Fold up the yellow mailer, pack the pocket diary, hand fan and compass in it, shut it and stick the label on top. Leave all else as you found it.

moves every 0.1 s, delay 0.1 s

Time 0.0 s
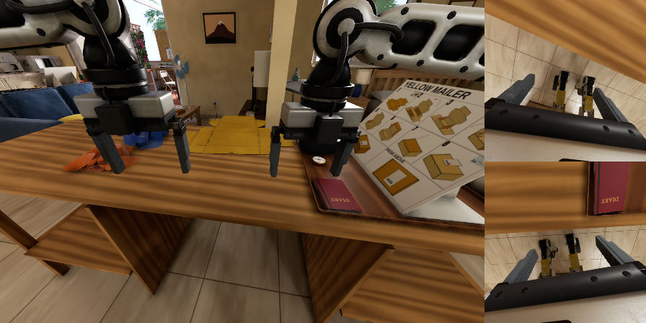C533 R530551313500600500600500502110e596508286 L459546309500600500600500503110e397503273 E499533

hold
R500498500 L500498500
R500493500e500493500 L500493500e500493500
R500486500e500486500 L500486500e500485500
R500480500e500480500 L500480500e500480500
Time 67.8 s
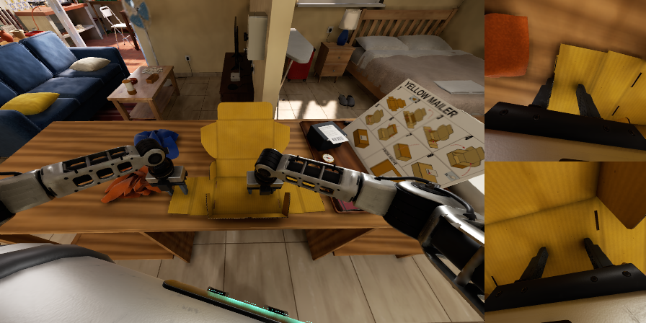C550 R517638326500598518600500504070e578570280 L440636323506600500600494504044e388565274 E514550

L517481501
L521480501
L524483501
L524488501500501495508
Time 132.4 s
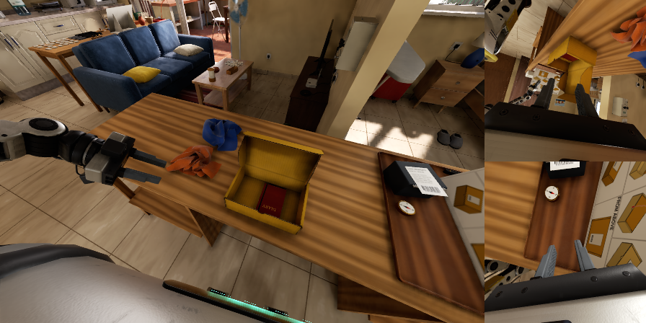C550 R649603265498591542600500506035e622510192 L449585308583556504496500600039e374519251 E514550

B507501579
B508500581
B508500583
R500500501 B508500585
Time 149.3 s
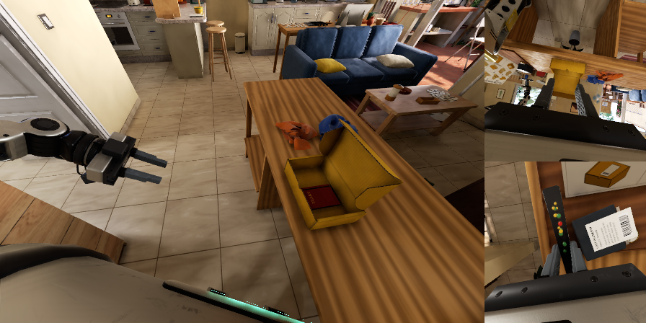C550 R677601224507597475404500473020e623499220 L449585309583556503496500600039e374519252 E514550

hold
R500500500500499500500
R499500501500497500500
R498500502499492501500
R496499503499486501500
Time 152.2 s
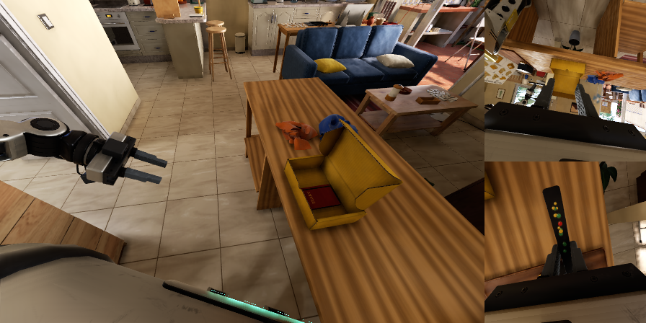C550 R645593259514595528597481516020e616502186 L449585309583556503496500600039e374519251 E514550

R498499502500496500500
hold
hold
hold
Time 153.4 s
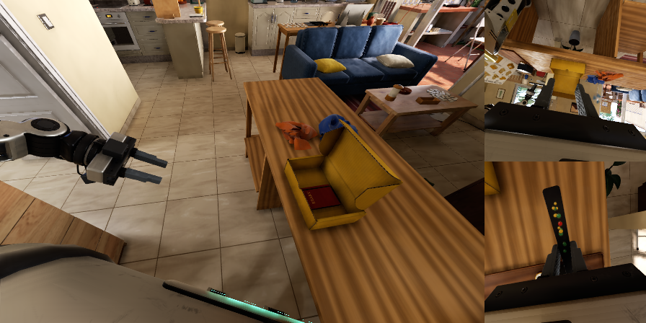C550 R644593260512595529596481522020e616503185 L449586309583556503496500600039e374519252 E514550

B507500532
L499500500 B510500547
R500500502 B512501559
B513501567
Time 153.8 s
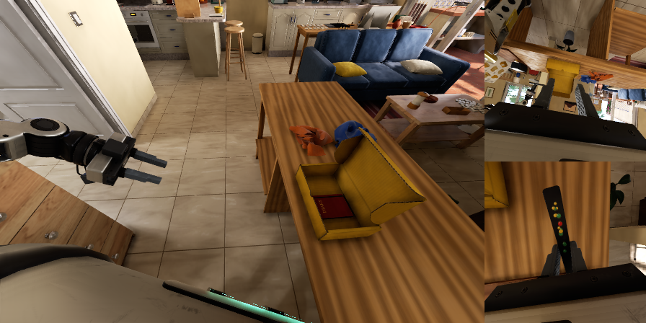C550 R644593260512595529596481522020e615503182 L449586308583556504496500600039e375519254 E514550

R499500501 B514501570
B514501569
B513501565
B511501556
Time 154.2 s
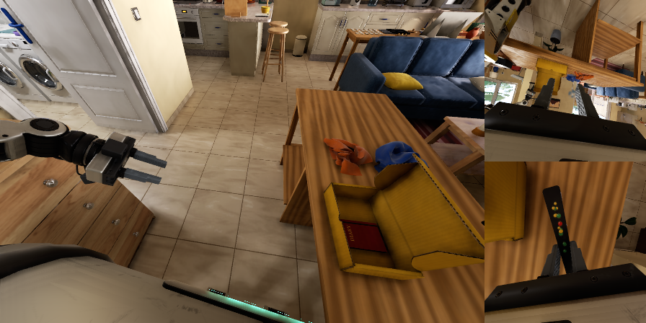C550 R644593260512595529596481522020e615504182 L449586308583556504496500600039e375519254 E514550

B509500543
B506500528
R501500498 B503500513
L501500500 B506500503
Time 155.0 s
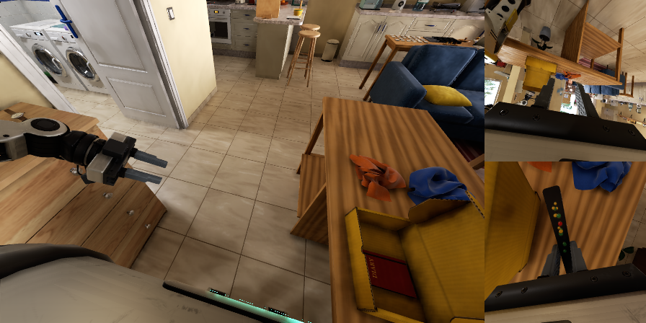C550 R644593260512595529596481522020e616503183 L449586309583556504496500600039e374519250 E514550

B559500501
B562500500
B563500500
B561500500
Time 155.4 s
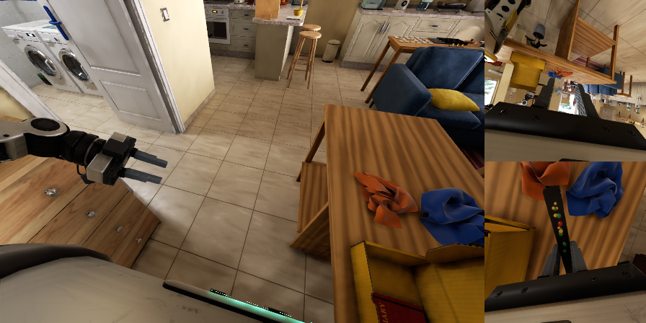C550 R644593260512595529596481522020e615503182 L449586308583556503496500600039e373519248 E514550

B556500500
B548500500
B537500500
B525500500
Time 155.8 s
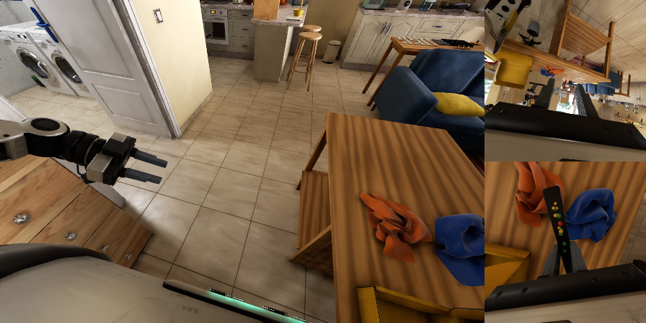C551 R644593259512595529596481522020e616503185 L449586308583556503496500600039e374519251 E514550

B512500500
B502500497
B497500490
B495500481
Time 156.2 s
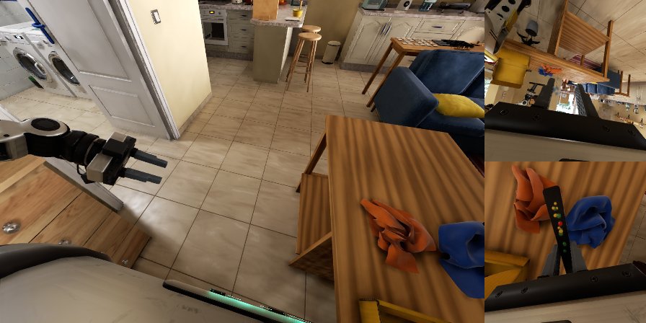C550 R644593260512595529596481522020e616503186 L449586308583556503496500600039e374519251 E514550

B494500472
B493500463
R500500499 B492500455
L501500500 B491501448
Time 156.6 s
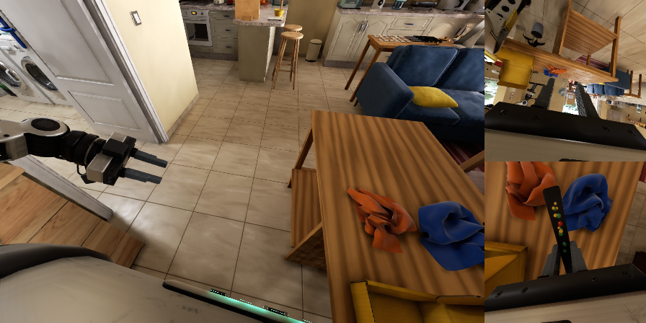C550 R644593260512595529596481522020e616503185 L449586308583556503496500600039e374519251 E514550

R501500499 B489501441
B487501435
L500500500 B486501429
R500500499 B486501425
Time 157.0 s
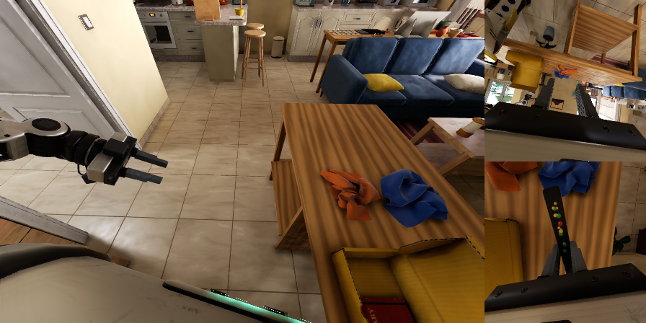C550 R644593259512595529596481522020e616503185 L450586309583556503496500600039e374519252 E514550

B485501422
B484501420
B484501418
B484501418
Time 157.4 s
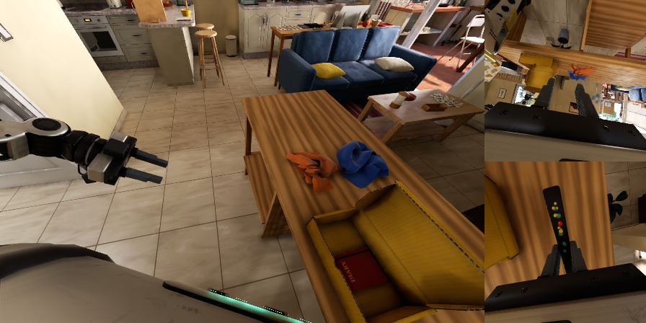C550 R644593259512595529596481522020e617503190 L450586309583556503496500600039e373519249 E514550

B484501419
L500500500 B484501421
B485501423
B486501427
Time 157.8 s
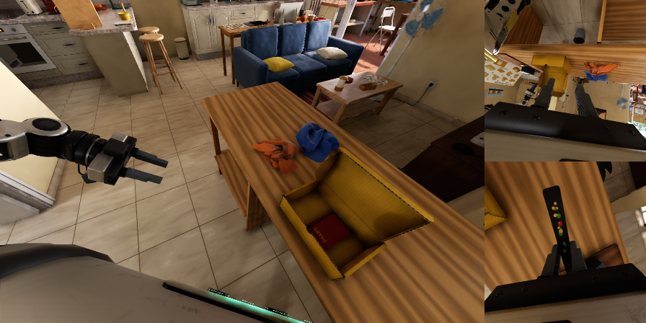C550 R644593259512595529596481522020e617503189 L450586309583556503496500600039e373519249 E514550

B487501432
B488501438
B489501444
B490501451
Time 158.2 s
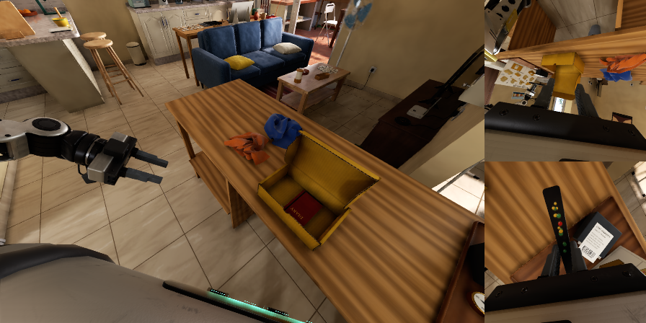C550 R644593259512595529596481522020e617503188 L450586309583556503496500600039e374519250 E514550

L499500500 B492500459
R499500501 B494500467
B496500476
R500500501 B497500485
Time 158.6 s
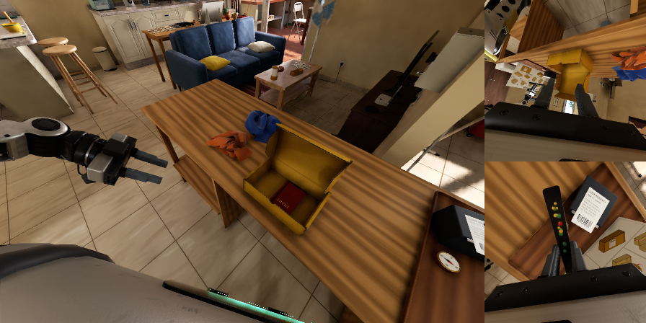C550 R644593259512595529596481522020e616503187 L450586309583556503496500600039e374519251 E514550

R500499502 L499500500
hold
hold
hold
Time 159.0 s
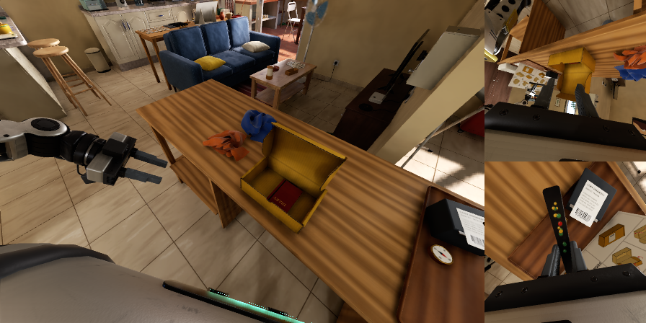C550 R644593260512595529596481522020e616503185 L449586309583556503496500600039e374519252 E514550

hold
R475505508500493500500
R450510516500486500500
R440512519500484500500
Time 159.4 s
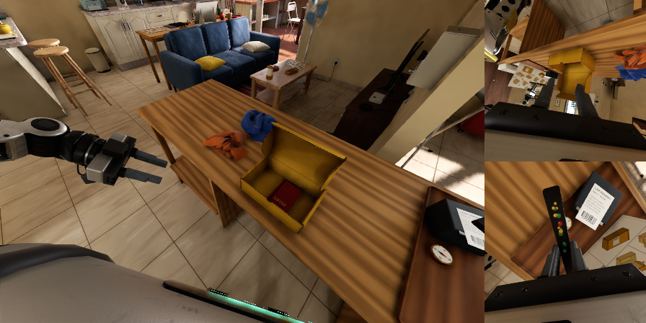C550 R640593261511595530595481526020e616503186 L449586309583556503496500600039e374519252 E514550

R440511519500484500500
R440511520500483500500
R441511520500483501500
R441511520500484501500
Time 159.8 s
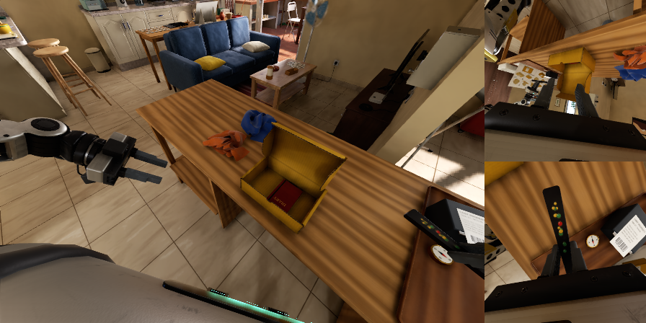C550 R611599270503595531584481551020e621508192 L449586309583556503496500600039e374519252 E514550

R441511520500484500500
R441510520501483500500
R441509520501484501500
R442508521500491501500
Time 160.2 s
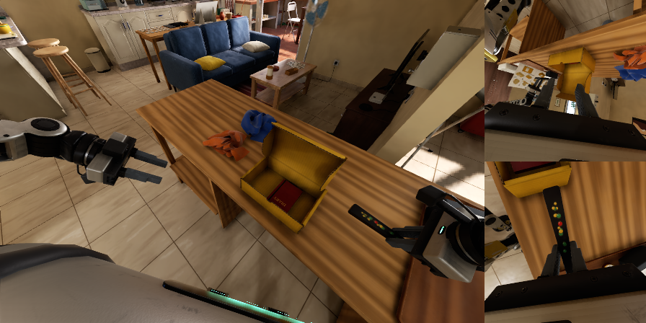C550 R585604278495595531569481570020e628527203 L449586309583556503496500600039e374519252 E514550

R443508523500497500500e492574556
R443508524
R443506525
R444504527
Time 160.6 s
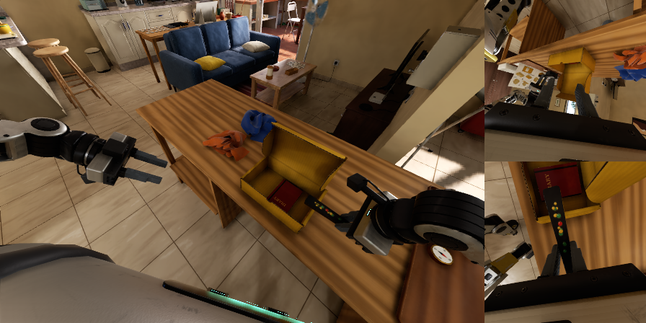C550 R560607288493595531565481573020e625557226 L449586309583556503496500600039e374519252 E514550

R445503530
R449505535
R455507540
R470512547
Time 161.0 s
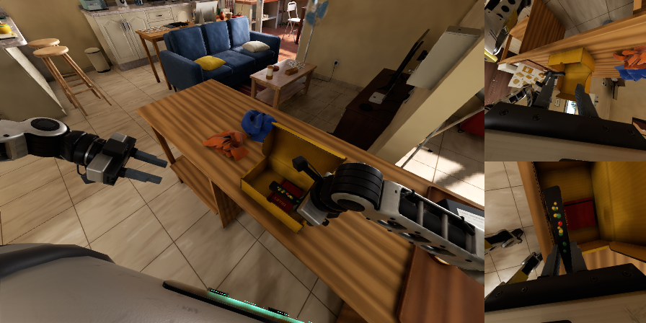C550 R538609301493595531565481573020e606575251 L449586309583556503496500600039e374519252 E514550

R485515549
R495510533
R499503512
R501500501
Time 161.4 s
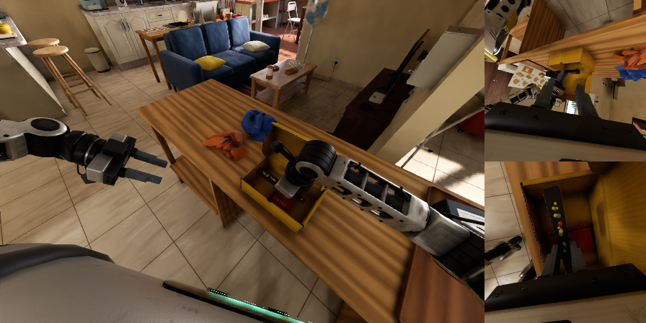C550 R531614317493595530565481574020e595577263 L449586308583556503496500600039e374519251 E514550

hold
hold
hold
R506516504
R511533508
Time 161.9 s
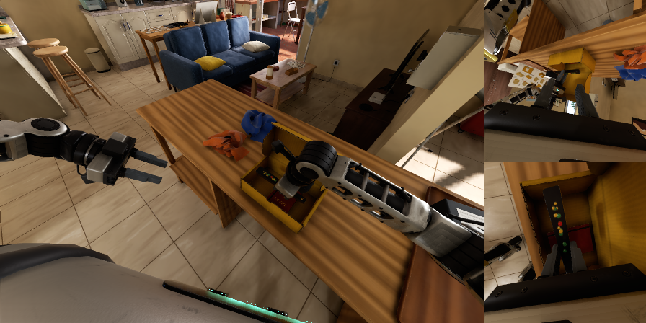C550 R531614317493595531565481573020e595577262 L449586309583556503496500600039e374519252 E514550

R512539509
R509534508
R506525506
R504516504
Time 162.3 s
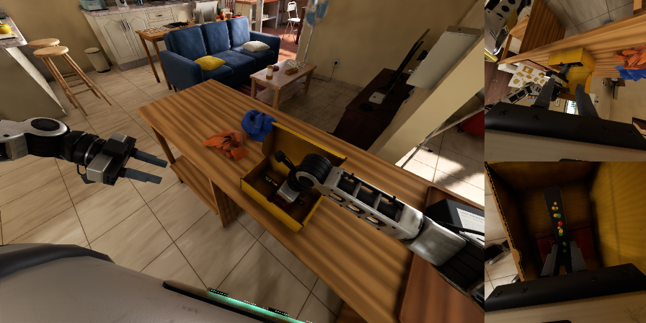C550 R536629321493595531565481574020e595580258 L449586309583556503496500600039e374519252 E514550

R502509502
R500504501500500500511
R500501500
hold
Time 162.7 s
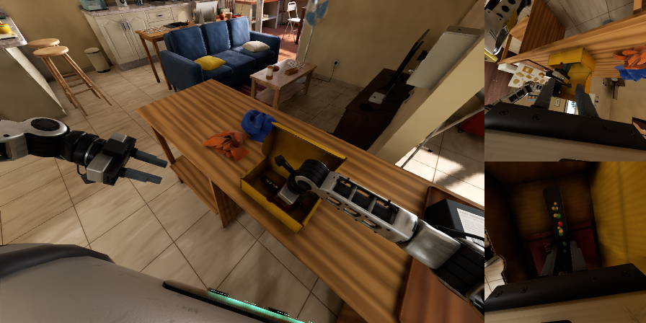C550 R537633322493595531565481573021e595581258 L449586309583556503496500600039e374519252 E514550

R500500500
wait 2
R499491498
R497479496
R494462494e505488509
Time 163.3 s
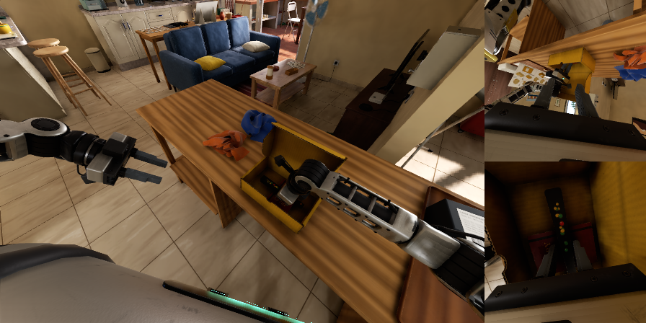C550 R537633322493595531565481574031e595581258 L449586309583556503496500600039e374519252 E514550

R492451489
R492456471
R496469453
R514480448
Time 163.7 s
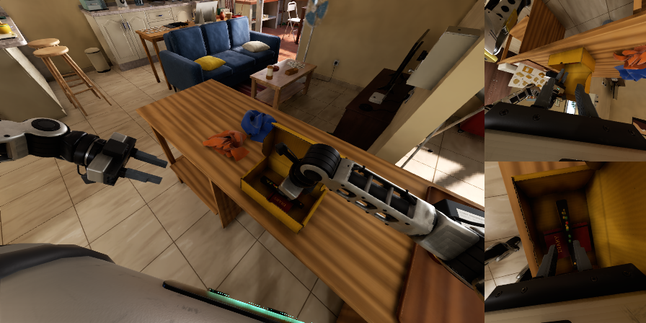C550 R534615315493595531565481574031e598577260 L449586309583556503496500600039e374519251 E514550

R533487451
R547494458
R553498464499501500504
R557499469499507501500
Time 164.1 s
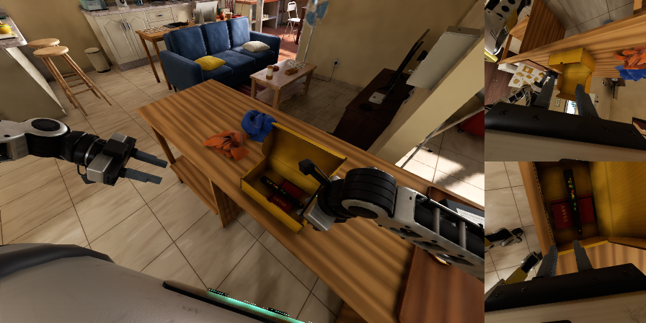C550 R546608295493595531565481573031e612573245 L449586309583555503496500600039e374519252 E514550

R559500472499515502509
R561500475499523503500
R561500477499529504506
R562501479499533505500
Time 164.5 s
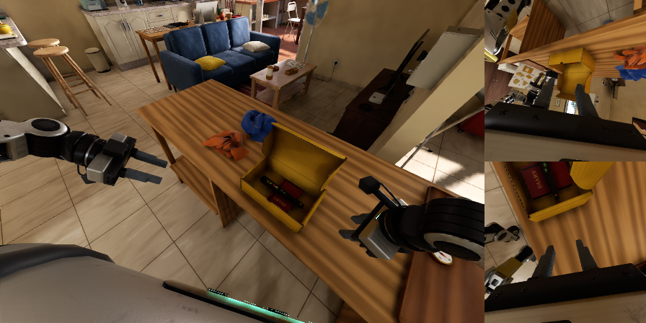C550 R568608284495595531576483563041e627552218 L449586309583555503496500600039e374519252 E514550

R563501480499533505507
R564501481499533504500e493443472
R564502483498533504506
R564504485498533505500
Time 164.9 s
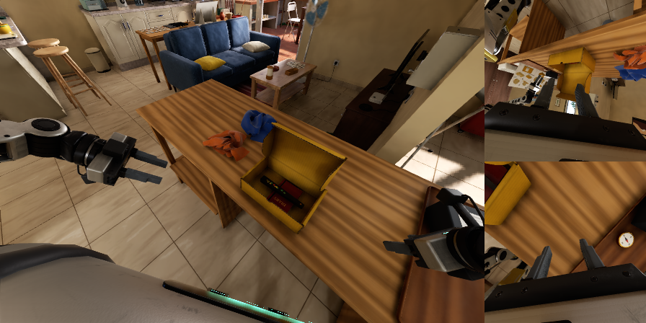C550 R595608276504595530597490520054e628524202 L449586309583555503496500600039e374519252 E514550

R564508486499533505507
R562514489499533504500
R559522494499531504500
R550535502499522503500
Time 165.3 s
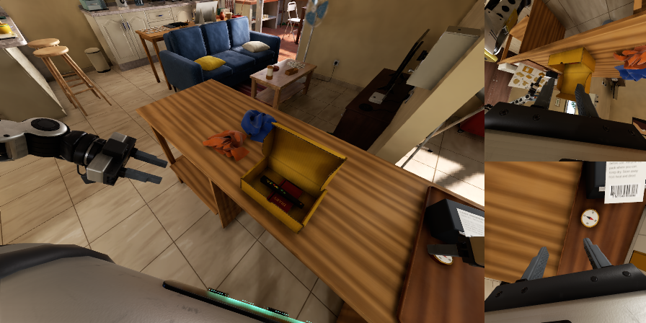C550 R626611269511596524594498465067e626516199 L449586309583556503496500600039e374519252 E514550

R538541509499511501500
R520529507500504500500
R506511503
hold
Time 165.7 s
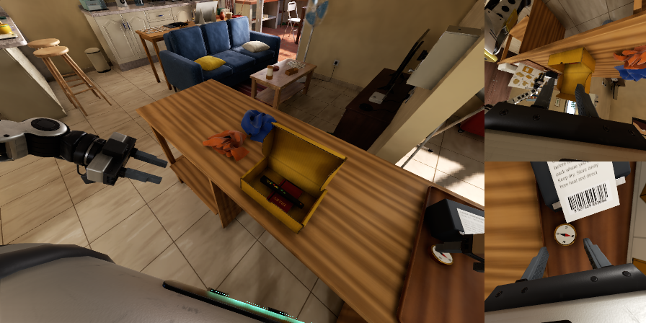C550 R642625271513597520584500445067e628528204 L449586309583556503496500600039e374519252 E514550

hold
hold
hold
R503511504
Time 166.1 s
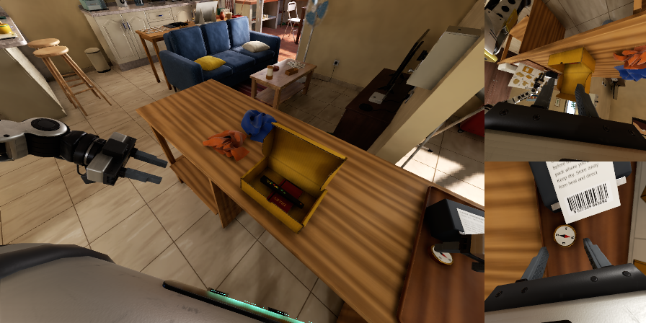C550 R642626272513597521584500445067e629528204 L449586309583556503496500600039e374519252 E514550

R506521507
R506523506
R504518504
R502513503
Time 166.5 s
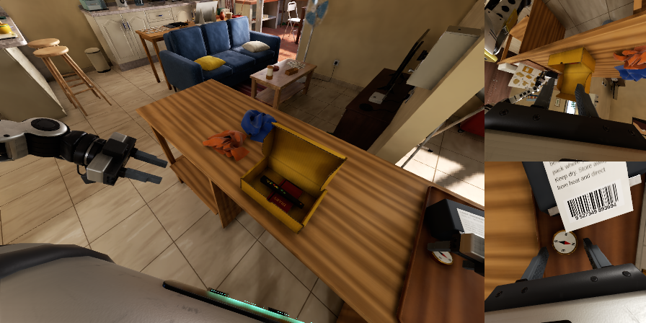C550 R644633274513597521584500446067e629534206 L449586309583556503496500600039e374519251 E514550

R501509502
R500505501
hold
hold
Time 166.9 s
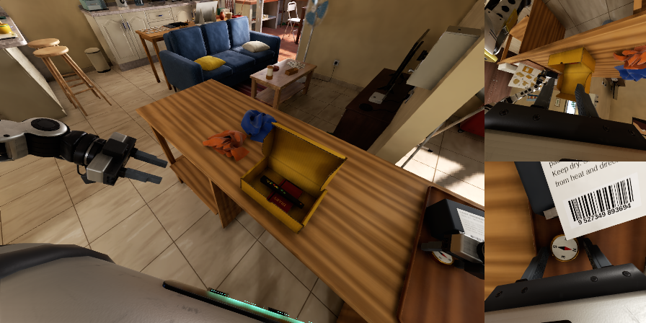C550 R645637275513597521584500446067e629538208 L449586309583556503496500600039e374519252 E514550

R500500500500500500460
R500500500500500500460
R500500500500500500460
R500499500500500500490
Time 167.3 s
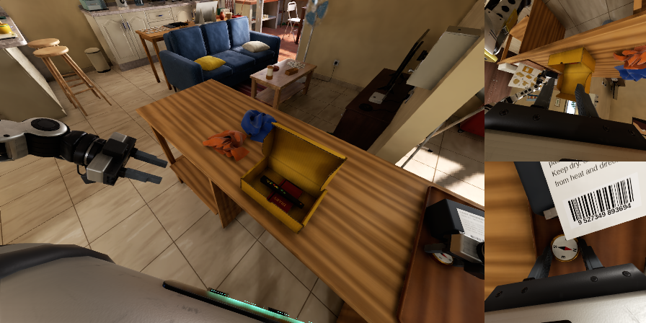C550 R645637275513597521584500446051e629538208 L449586309583556503496500600039e374519252 E514550

R500499500500500500490
R500500500500500500490
R500500500
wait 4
R499494499
R498486497
R496476493
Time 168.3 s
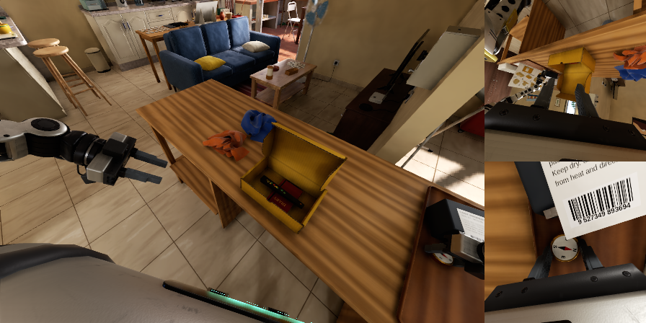C550 R645636274513597521584500446051e629537208 L449586309583556503496500600039e374519252 E514550

R490470489
R474467488500501500500
R456470491
R444477498499502500500
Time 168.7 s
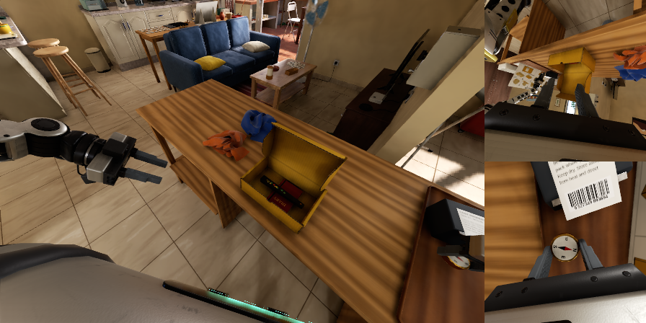C550 R639624270514597521584500445051e628526203 L449586309583556503496500600039e374519252 E514550

R439485504499502501500
R438491509500502501500
R438494512500502500500
R438496514500502500500
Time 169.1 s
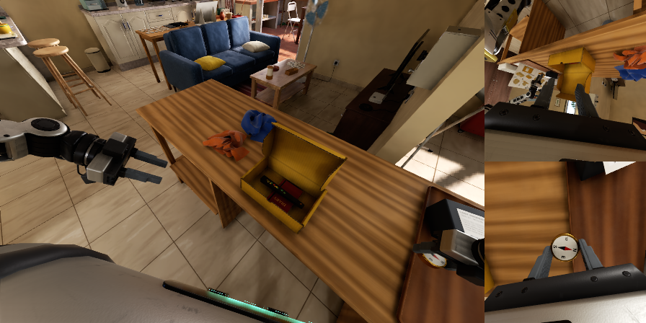C550 R614617271514597520582500443051e628525203 L449586309583556503496500600039e374519252 E514550

R439496515500502500500
R439497518500502500500e496561539
R440496520500502500500
R441496523500502500500
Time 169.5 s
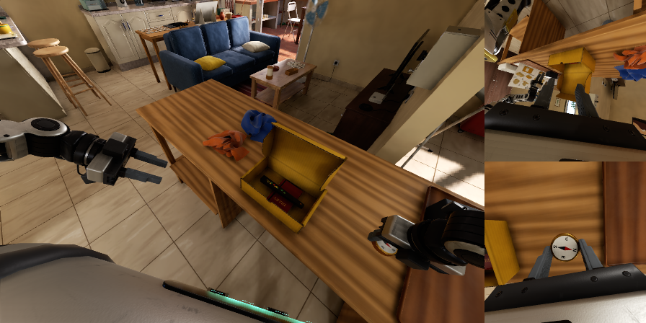C550 R587615277515597519580500440051e628548215 L449586309583556503496500600039e374519252 E514550

R442497524500502500500
R443497527500502500500
R443496529e457530562
R444496532500501501500e461507566
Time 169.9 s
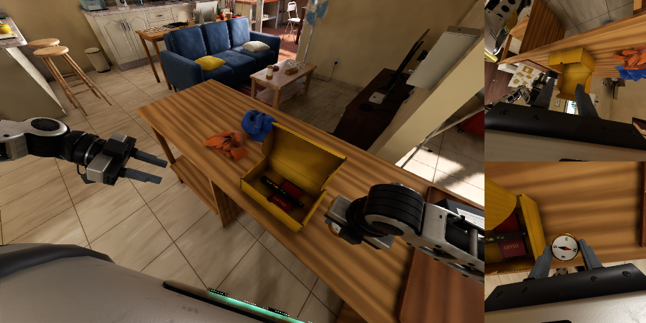C550 R562613287515597519578500437051e614572240 L449586309583556503496500600039e374519252 E514550

R445496534500502501500e463488567
R447497536500502501500e462477563
R449497537e460469557
R451499539500502501500e456474546
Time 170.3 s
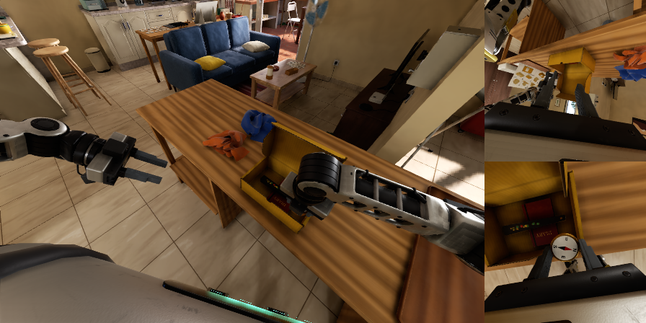C550 R538612301516597518576500435051e597570268 L449586309583556503496500600039e374519251 E514550

R453501542501502501500e452486534
R462508545e455495523
R474513545
R487510530
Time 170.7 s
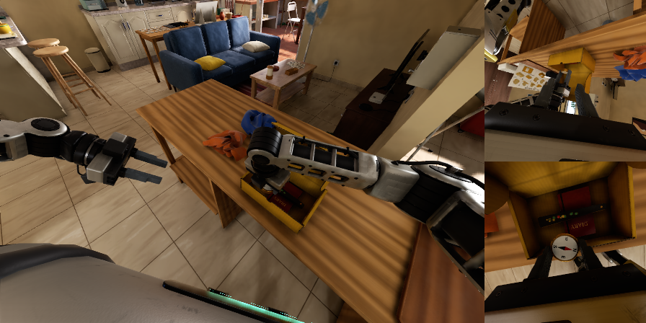C550 R520612316517597518575500433051e577562284 L449586309583556503496500600039e374519251 E514550

hold
hold
hold
hold
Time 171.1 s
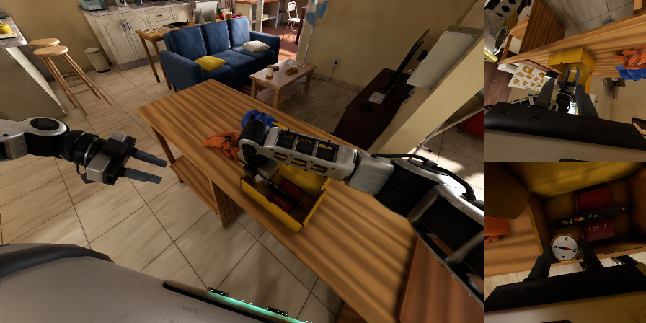C550 R515615326516597519575501434051e571562285 L449585309583556503496500600039e374519252 E514550

R500500500
R500511500
R500531500
R500542499
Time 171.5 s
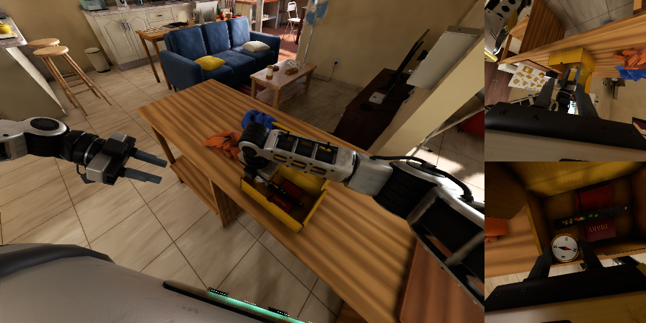C550 R515617326516597518575501434051e571563285 L449585309583556503496500600039e374519251 E514550

R500540499500500500500
R500530500e494510495
R500520500e496504498
R500512500
